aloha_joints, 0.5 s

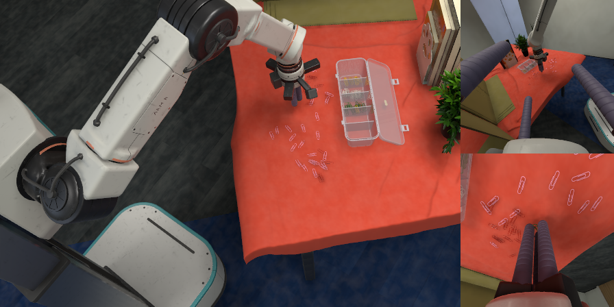R joints 122 11 4 87 -9 -40 -98, 656 -297 43, 1 -2 -100, -89 -45 0, 10. L joints 123 37 31 82 61 -83 86, 665 104 351, -7 -99 -15, -100 6 1, 116. Torso joints 718. Camera 54 -769 1117, 29 42 -86, 60 -78 -18
[2.143, 0.641, 0.533, 1.439, 1.062, -1.448, 1.494, 1.00, 2.123, 0.194, 0.073, 1.523, -0.151, -0.698, -1.717, 0.08, 0.718]

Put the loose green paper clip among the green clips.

[2.142, 0.640, 0.533, 1.438, 1.062, -1.447, 1.494, 1.00, 2.279, 0.121, -0.058, 1.786, -0.361, -0.143, -1.794, 0.05, 0.718]
